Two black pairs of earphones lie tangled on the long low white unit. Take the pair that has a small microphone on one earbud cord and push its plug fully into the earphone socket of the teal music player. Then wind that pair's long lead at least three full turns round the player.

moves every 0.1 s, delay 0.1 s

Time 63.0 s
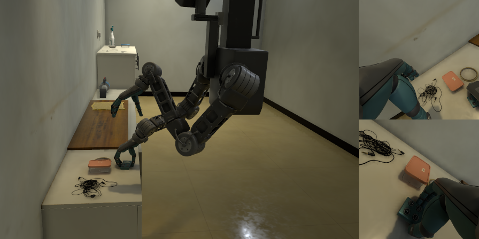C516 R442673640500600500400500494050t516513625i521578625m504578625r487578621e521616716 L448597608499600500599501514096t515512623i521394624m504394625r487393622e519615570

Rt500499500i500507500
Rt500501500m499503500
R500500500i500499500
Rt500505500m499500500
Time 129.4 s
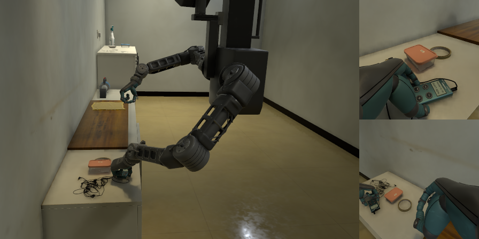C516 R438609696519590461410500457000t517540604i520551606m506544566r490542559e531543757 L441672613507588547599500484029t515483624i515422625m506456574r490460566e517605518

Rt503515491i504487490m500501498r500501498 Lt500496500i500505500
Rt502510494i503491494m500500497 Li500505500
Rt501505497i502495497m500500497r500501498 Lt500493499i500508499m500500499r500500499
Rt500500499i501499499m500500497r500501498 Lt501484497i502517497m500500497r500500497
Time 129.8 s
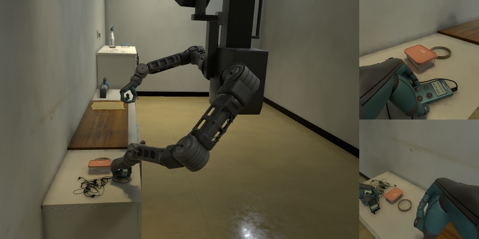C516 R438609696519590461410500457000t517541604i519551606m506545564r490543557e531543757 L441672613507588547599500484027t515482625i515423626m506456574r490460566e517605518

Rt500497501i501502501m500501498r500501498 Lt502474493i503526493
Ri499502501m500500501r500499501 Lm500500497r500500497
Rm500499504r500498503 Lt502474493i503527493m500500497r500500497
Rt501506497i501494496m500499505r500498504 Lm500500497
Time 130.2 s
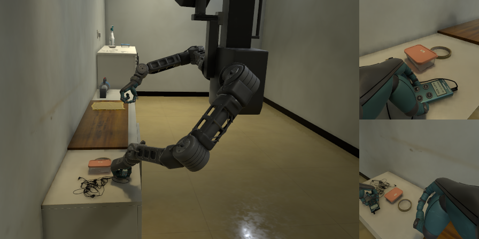C516 R438609696519590461410500457000t517538605i521553607m506544563r490542557e531543757 L441672613507588547599500484024t515480624i516425625m506456570r490460562e517605518

Rt502514492i502487491 Lm500500497r500500497
Rt503518489i502484489m500501500r500501500
Rt502513493i501489493m500500497r500501497 Lm500500497r500499497
Rt502508495i502493495m500500497 L500495499
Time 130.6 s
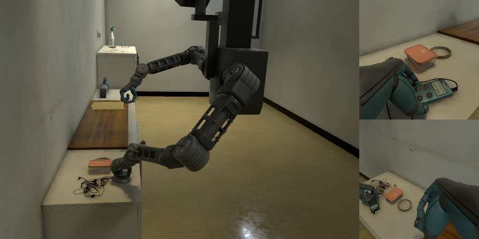C516 R438609696519590461410500457000t516541604i519551606m506545565r490542558e531543757 L441672613507588547599500484024t516480624i516425625m506456567r490459559e517605518

Rt502503498i502497498m500500497r500501498 L499483496m500500497r500499498
Rt501498501i501502501m500501497r500501498 L496467491500500499500t501480495i501521495m500500497r500499498
Rt501498501m500501499r500501500 L494453486501500497500t501488498i501513498m500499498
Rm500500502r500499502 L491451482503498491500t501485497i501516497r500499499e488471478
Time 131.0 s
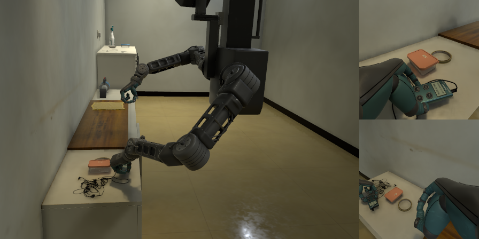C516 R438609696519590461410500457000t517540605i521552607m507545562r490543555e531543757 L440661609509588547599498485025t515480624i515425625m506456563r490458556e516601512

Rt501502499i500498499m500499505r500498504 L490458480505496483500t501482496i502519496r500499499
Rt502510494i502490493 L490468480507495476500t501479495i502522495
Rt503516489i503485488m500500502r500500501 L490474481508494474500t502477494i503524494
Ri504487489m500501498r500501498 L492478482508494474500t502474493i504526493
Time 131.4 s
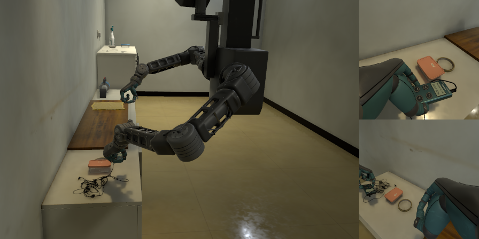C516 R438609696519590461410500457000t517541604i519551606m507544566r490542559e531543757 L437646601530577556595471490025t515480624i514425625m506455563r490457555e511590507

Rt502510494i503491494m500500497 L492480482508494474500t502473493i504527493
Rt501505497i502495497m500500497r500501498 L492481482508495474500
Rt501500500i501499500m500500497r500501498 L492482482508495474500
Rt500497501i500502501m500501498r500501498 L493482482508494474500
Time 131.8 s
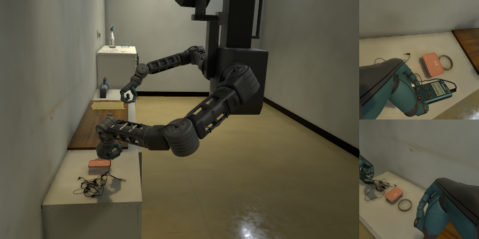C516 R438609696519590461410500457000t517541604i522551606m507545563r490543556e531543757 L435637594550555567579439492025t515480624i514425625m506455563r490457555e507587509

Rm500500501r500500501 L493482482508494474500
Rm500499504r500499503 L493481482508494475500
Rt501507497i501494497m500499505r500498504 L494481483508494475500
Rt502514492i503487491m500500503 L494478483509494476500
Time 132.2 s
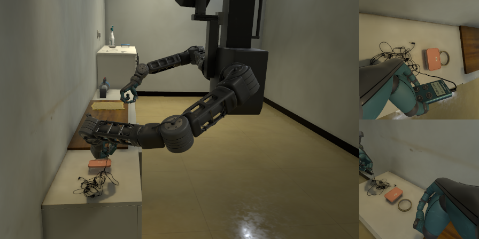C516 R438609696519590461410500457000t517538605i520553607m507544565r490543558e531543757 L433629587557529576556418489025t515480624i514425625m506455563r490457555e504586512

Rt503518489i503484488m500501500r500500499 L495473484512494477500
Rt502513492i502488492m500500497r500501497 L497465487515493481500e499496498
Rt502508495i502493495m500500497 L500455493519492490500
Rt501503498i501497498m500500497r500501498 L501452498519492497500
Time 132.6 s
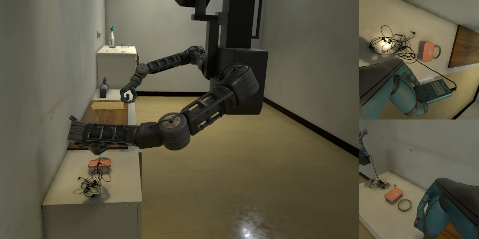C516 R438609696519590461410500457000t517541604i519551606m507544565r490543557e531543757 L431615582554496584532408476025t515480624i514425625m506455563r490457555e502585514

Rt501498501i501502501m500500497r500501498 L502459500517493500500
Rm500501499r500501500 L501471501512495501500
Rm500500502r500499502 L500486501
Rt500502499i500498499m500499505r500498504
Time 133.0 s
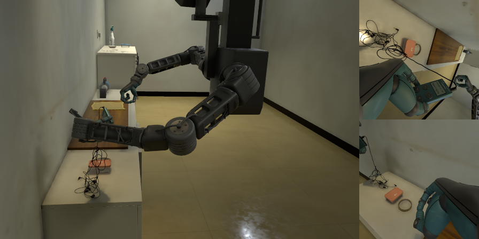C516 R438609696519590461410500457000t517539605i520553607m507545562r490543556e531543757 L432599582546479586535415460025t515480624i514425625m506455563r490457555e508587508

Rt502510494i502490493
Rt503516489i503485488m500500502r500500501
Rt503514491i504487490m500501498r500501498
Rt502510494i503491494m500500497
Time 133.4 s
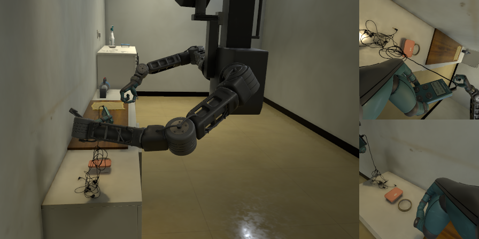C516 R438609696519590461410500457000t517541604i519551606m507544566r490542558e531543757 L432599582546479586535415460025t515480624i514425625m506455563r490457555e508587508

Rt501505497i502495497m500500497r500501498
Rt500499500i501500500m500500497r500501498
Rt500498501i501502501m500501498r500501498
Rt500498501m500500501r500499501
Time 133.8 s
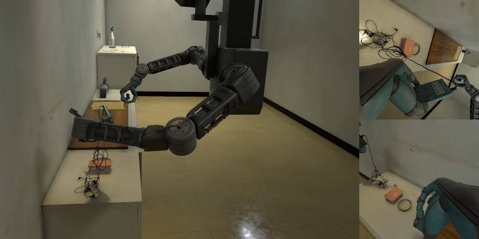C516 R438609696519590461410500457000t518540604i521551606m507544562r490543556e531543757 L432599582546479586535415460025t515480624i514425625m506455563r490457555e508587508

Rm500500504r500499503
Rt501507497i501493496m500499505r500498504
Rt502515492i502486491m500500503r500499502
Rt503517489i502484489m500500499r500500499
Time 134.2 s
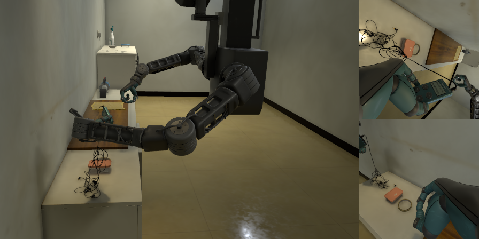C516 R438609696519590461410500457000t518541604i523551606m507544566r490542559e531543757 L432599582546479586535415460025t515480624i514425625m506455563r490457555e508587508

Rt502512492i500490493m500500497r500501497
Rt503507495i502493495m500500497
Rt502502498i501498498m500500497r500501498
Rt502498501i501502501m500501497r500501498
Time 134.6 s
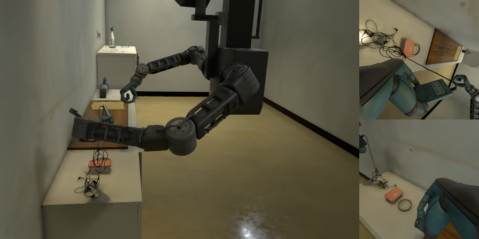C516 R438609696519590461410500457000t516541604i519550606m507544564r490543556e531543757 L432599582546479586535415460025t515480624i514425625m506455563r490457555e508587508

Rt502498501m500501500r500501500 Lt501474493
Rt501498501m500500503r500499502
Rt500501499i500498499m500499505r500498504
Rt502510494i502491493
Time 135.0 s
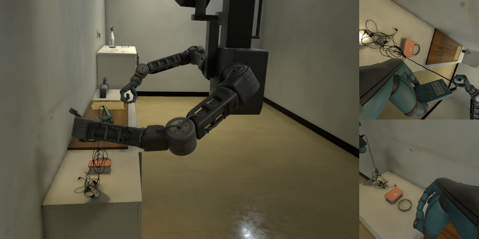C516 R438609696519590461410500457000t517539605i520552607m507544565r490542557e531543757 L432599582546479586535415460025t515480624i514425625m506455563r490457555e508587508

Rt503517489i503485488m500500501r500500501
Rt503516490i504486490m500501498r500501498
Rt502510494i503491494m500500497
Rt501505497i502495497m500500497r500501498
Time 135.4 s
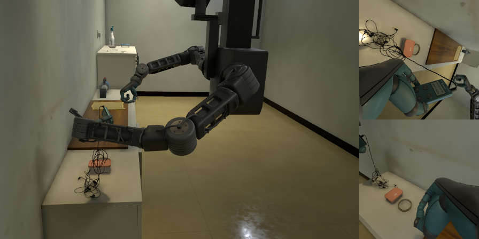C516 R438609696519590461410500457000t517541604i519551606m507545565r490542557e531543757 L432599582546479586535415460025t515480624i514425625m506455563r490457555e508587508

Rt500500499i501499500m500500497r500501498
Rt500497501i500502501m500501498r500501498
Rm500500501r500500501
Rm500500504r500499503
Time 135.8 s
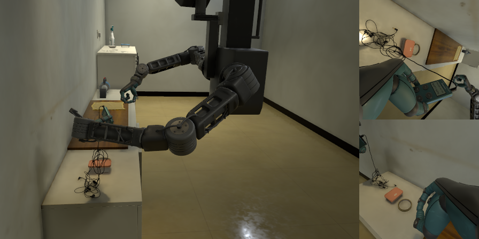C516 R438609696519590461410500457000t517539604i520552607m507545562r490543555e531543757 L432599582546479586535415460025t515480624i514425625m506455563r490457555e508587508

Rt501508496i501493495m500499505r500498504
Rt501508497i501494498
Rt501498509i498504510m500500503r500499502
Rt498477520i496524520m499500504r500499503
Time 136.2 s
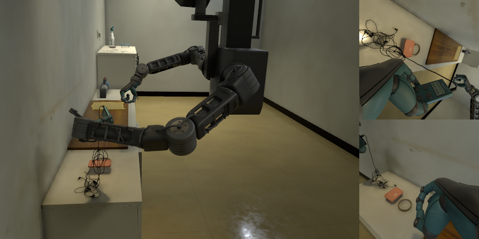C516 R438609696519590461410500457000t518540606i522551609m507544567r490541559e531543757 L432599582546479586535415460025t515480624i514425625m506455563r490457555e508587508

Rt497455519i495548517m499500506r500499505
Rt497454509i496546506m500500506r500499506
Rt500471500m500500504
Rt500485496i499512496
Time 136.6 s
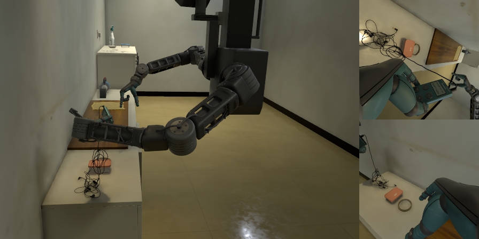C516 R438609696519590461410500457064t515493624i516599626m506544574r490540565e531543757 L432599582546479586535415460025t515480624i514425625m506455563r490457555e508587508

Rt500494498
Ri499506498
Rt500499500
hold
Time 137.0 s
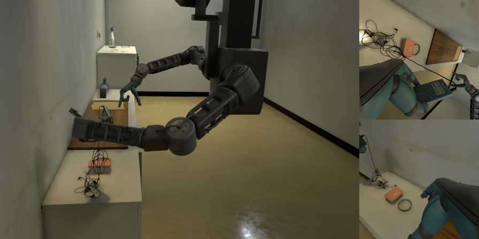C516 R438609696519590461410500457072t515487622i516604624m506544574r490540566e531543757 L432599582546479586535415460025t515480624i514425625m506455563r490457555e508587508

Rt500501501
hold
R499502496499500500500t500512502i500488502 L499500500499500502500
R498505488497502500500t500514502 L497500498496500506500
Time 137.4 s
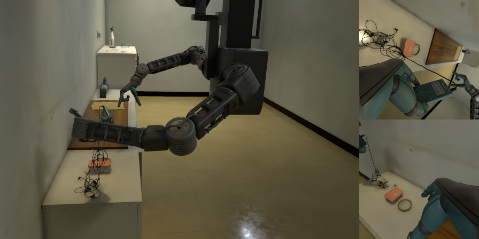C516 R438609695519590461410500457072t515488623i515606624m506544574r490540566e531543757 L432599582546479586535415460025t515480624i514425625m506455563r490457555e508587508

R496508478495505499500t500514501i500487501 L493499496492500511500
R495511469494507499500i500489500 L491498493489499515500
R494514463492508499500i500489500 L490497493487499517500
R494514463491508499500i500489500 L490496493486500517500
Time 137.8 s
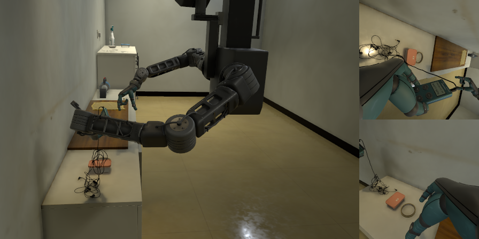C516 R436613683516586451406498466045t515505626i515586626m506544574r490540566e527548757 L428599580548502588552419473025t515480624i514425625m506455563r490457555e507583506

R494514463491508499500t500501498i500489500 L490496494486500517500e499483490
R494514464492508499500t500508499i500488500 L491496495487499518500
R494515463492508499500t500511500i500495500 L492495495487499518500
R494515463492508499500t500511500i500494500 L492494495487500518500
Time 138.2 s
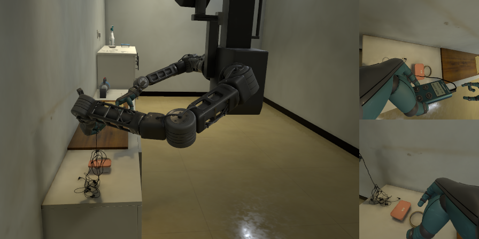C516 R434619667512579440403496477033t515511624i515573626m506544574r490540566e521557755 L425599577543531585571431489025t514480624i514425625m506455563r490457555e507577501

R494514464492509499500t500511500 L492494496486500518500
R494514464492509499500t500506500i500499500e484523490 L493494497486499518500
R494514464491509499500t501507499i501490498m500500499r500500499 L494494497487499517500
R494514463491508499500t500503500i500499500m500499500r500500501 L495493497487500517500
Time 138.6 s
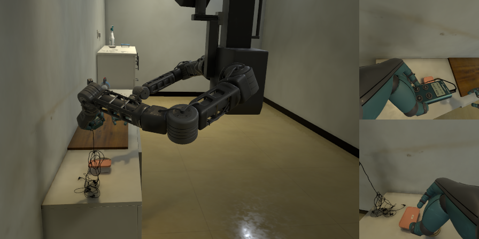C516 R432624651505571429401496489021t515521624i516569625m506544574r490540566e515568750 L421597575531557576587450502025t514480624i514425625m506455563r490457555e509572498

R494515463492508498500t501509499i501490498m500500499r500500499 L496493497487500518500
R493515464492509498500t501521495i502482494m500500497r500500497 L496493498487500518500
R494515464492509499500t499500500i499504500m500500501r501500500 L497493499487499518500
R494515464492509499500r500500501 L498493500486499517500
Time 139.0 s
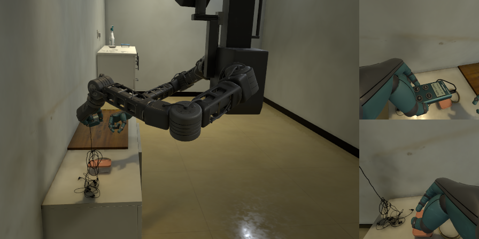C516 R429630635499562421400498500000t516535622i517556622m506543572r490540564e513587741 L419595574514577563596475510025t514480624i514425625m506455563r490457555e511569495

R495513468493508499500m500500502r500500502 L499494500488500516500
R496510474494507499500t500495501 L498495500490500513500
R497507483496505500500 L499497500494500508500
R498503493
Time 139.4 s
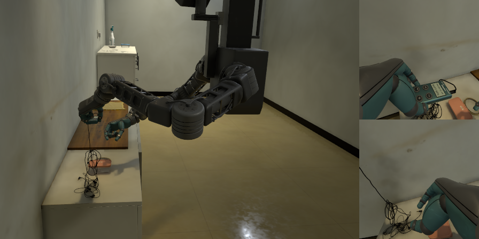C516 R428634623492554417401500510018t515524624i515570625m506543574r490540566e515602730 L418593573499586550599494513025t514480624i514425625m506455563r490457555e512568493

L500500500500500501500
L500500501
hold
hold
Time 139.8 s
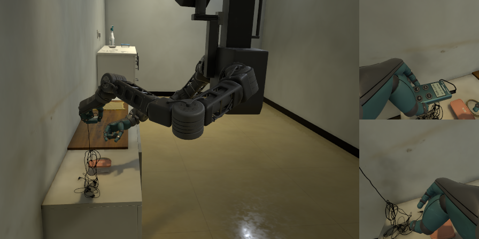C516 R428634623491554417401500511018t515524624i515570625m506543574r490540566e516603730 L418593573498587550599495513025t514480624i514425625m506455563r490457555e512568493

hold
R496500494498499496500t500505500i500496500
R491501489496498492500
R486501482495498488500
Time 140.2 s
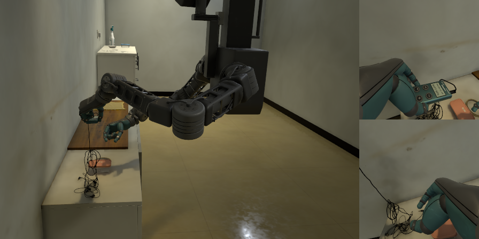C516 R426634621495553415401506509014t515527624i515567625m506543574r490540566e512602729 L418593573498586550599495513025t514480624i514425625m506455563r490457555e512568493

R484501478494498485500t500504499i500497499e467490488
R483501476493498483500t501514496i502487496m500500498r500500498
R483502477493498482500t500505499i500496499m500500499r500501500
R484503474493497483500t501514495i502487496m500500498r500500498
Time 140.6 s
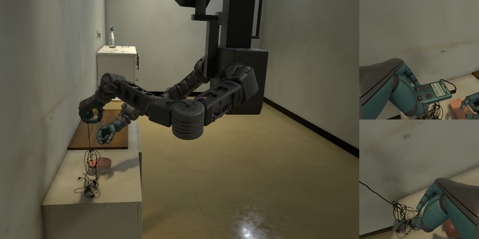C516 R420635611509544411405530505000t516537622i516558623m506543573r490540565e499598722 L418593573498587550599495513025t514480624i514425625m506455563r490457555e512568493

R486504471493497485500t499492502i498506502m500500502r500500501
R493506471495498490500i499507503
R500508475m500500502
R503506486r500500501
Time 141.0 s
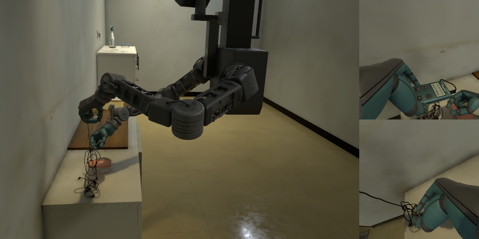C516 R417637600518536409410544499009t515530624i515564625m506543575r490540566e491600712 L418593573498587550599495513025t514480624i514425625m506455563r490457555e512568493

hold
hold
hold
hold
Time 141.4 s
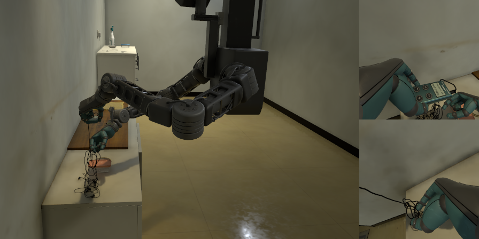C516 R418638599518537409410544500010t515529624i515565626m506543575r490540566e492600711 L418593574498586550599495513025t514480624i514425625m506455563r490457555e512568493

hold
R501500499
R500501499
hold
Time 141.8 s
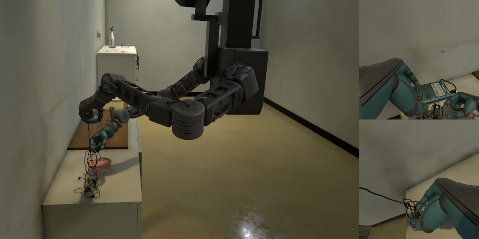C516 R418638599518537409410544500010t515529624i515565626m506543575r490540566e492600711 L418593573498586550599495513025t514480624i514425625m506455563r490457555e512568493

hold
hold
R502501495
R503502491
R503503490
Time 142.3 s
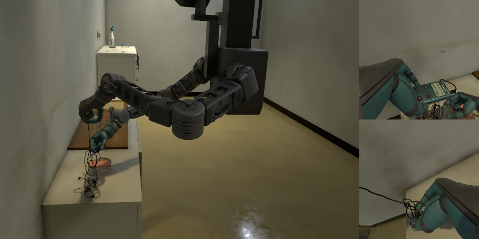C516 R418638597518537409410544500010t515529624i515565626m506543575r490540566e491601709 L418593573498586550599495513025t514480624i514425625m506455563r490457555e512568493

R502503492
R501502495
hold
hold
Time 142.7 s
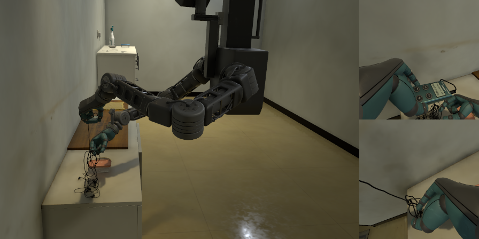C516 R419639594518537409410543500010t515529624i515565626m506543575r490540566e491602708 L418593573498587550599495513025t514480624i514425625m506455563r490457555e512568493

hold
hold
hold
Rt500505500i500494500
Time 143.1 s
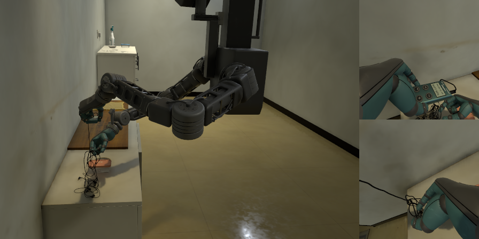C516 R419639594518537409410544500010t515529624i515565626m506543575r490540566e491602708 L418593573498586550599495513025t514480624i514425625m506455563r490457555e512568493

hold
Ri500493499
Rt500504500i501493499
Ri501494500
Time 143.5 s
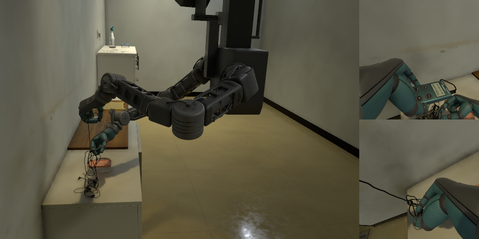C516 R419639594518537409410544500003t515533624i516559626m506543575r490540566e491602708 L418593573498586550599495513025t514480624i514425625m506455563r490457555e512568493

Rt500504500
Rt500504500i500496500
Rt500504500i500495499
Rt500504500i501494499
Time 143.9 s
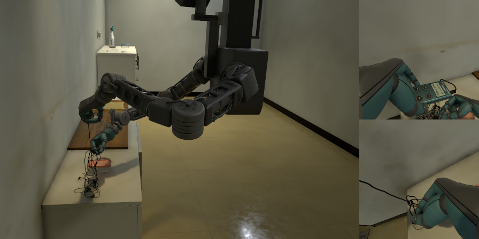C516 R419639594518537409410544500000t515537624i516553626m506543575r490540566e491602708 L418593573498586550599495513025t514480624i514425625m506455563r490457555e512568493

Rt500505500
Rt500506500
Rt500507499
Rt500508499
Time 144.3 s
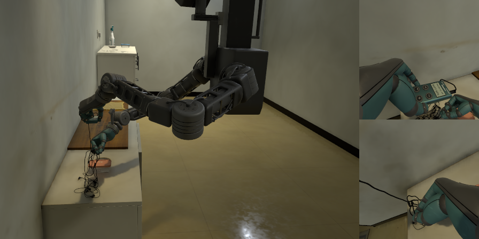C516 R419639594518537409410544500000t515539625i517550625m506543575r490540566e491602708 L418593573498586550599495513025t514480624i514425625m506455563r490457555e512568493

Rt500507497i501493497m500500499
Rt502516494i503484494m500500497r500500497
Rt503524489i505476488
Rt503527489i505476488m500500497r500500497
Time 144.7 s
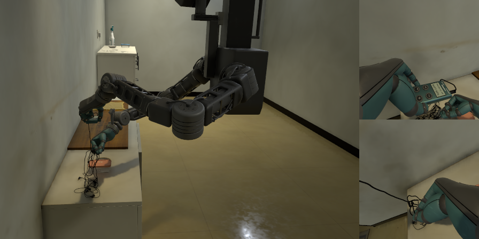C516 R419639594518537409410544500000t515540625i517549625m506543573r490540565e491602708 L418593573498586550599495513025t514480624i514425625m506455563r490457555e512568493

Rm500500497r500500497
Rt503526489m500500497r500500497
Rm500500497r500500497
Rm500500497r500501497
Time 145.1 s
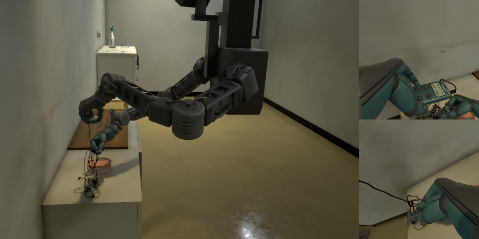C516 R419639594518537409410544500000t515541625i517550625m506543569r490540560e491602708 L418593573498586550599495513025t514480624i514425625m506455563r490457555e512568493

R500500501m500500497 L500500499
R499501504m500500497r500501497 L500501493498499500500e502496497
R498502507m500500497 L501501485497499499500e505494494
R498503510r500501498 L502502476496499499500t503473493e509494491
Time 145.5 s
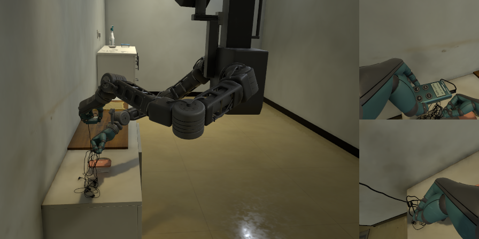C516 R419639596518536409410544500000t515541625i517550625m506544565r490542557e492602708 L418594571498588548599495514025t514480624i514425625m506455563r490457555e513567492

R498504513m500501498 L502503470495499499500e512495489
R498504515r500501499 L503503468495499499500e513496489
R498504515m500501499 L503504468495499499500e513495489
R497504515 L503507469494499499500
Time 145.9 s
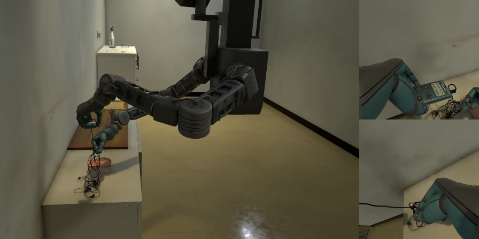C516 R418641602518537409410544500000t515541625i517550625m506545563r490543556e493600712 L419595557498591542599495515025t514480624i514425625m506455563r490457555e518565488

R497504514e501495508 L502511471493499499500
R497503514 L502515473493500499500
R497504515 L502519474492500499500
R497504515 L502521476492500499500
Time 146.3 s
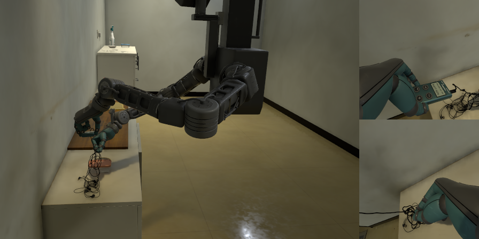C516 R416642607518537409410544500000t515541625i517550625m506545563r490543556e493599714 L420600547499594534598495516025t514480624i514425625m506455563r490457555e522564485

R498504514 L502521477493500499500
R498503512 L502518480494500499500
R498502509 L501513485495500499500
L500506492
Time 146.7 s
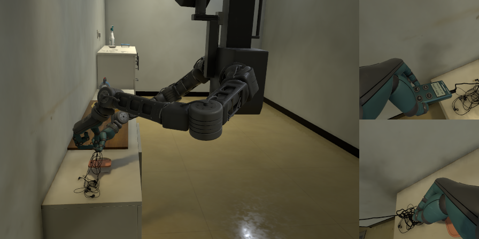C516 R415644612518537409410544500000t515541625i517550625m506545563r490543556e494598717 L422609538501597524598495517025t514480624i514425625m506455563r490457555e525565484

hold
R500500500 L500500500
hold
hold
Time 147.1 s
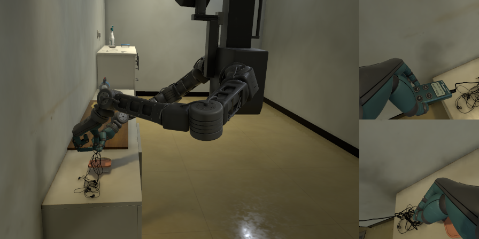C516 R415644613518537409410544500000t515541625i517550625m506545563r490543556e495598717 L422610536501597523598495517025t514480624i514425625m506455563r490457555e525565484

hold
hold
hold
hold
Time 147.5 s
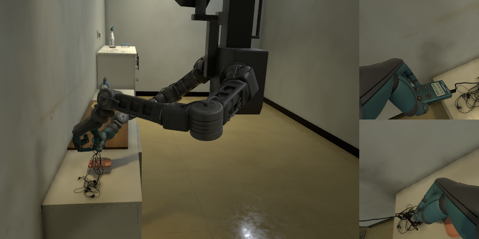C516 R415644613518537409410544500000t515541625i517550625m506545563r490543556e495598717 L422610536501597523598495517025t514480624i514425625m506455563r490457555e525565484

hold
hold
hold
hold
